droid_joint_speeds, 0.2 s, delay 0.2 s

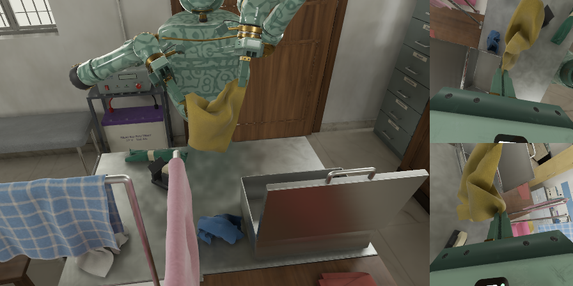R joints 93 42 -61 121 84 -82 -2, 539 -68 363, 67 51 -54, 62 0 78, 3. L joints 159 22 -133 94 153 -69 -15, 533 111 404, 36 -18 -92, -93 -15 -33, 2. Torso joints 291. Base. Camera 1322 26 769, -81 0 -59, 2 100 -3

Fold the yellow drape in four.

[-0.16, 0.10, 0.06, 0.05, -0.03, 0.23, -0.21, 0.96, -0.04, -0.11, 0.17, -0.16, -0.01, -0.47, 0.08, 0.97, -0.001, 0.000, 0.000, 0.00]
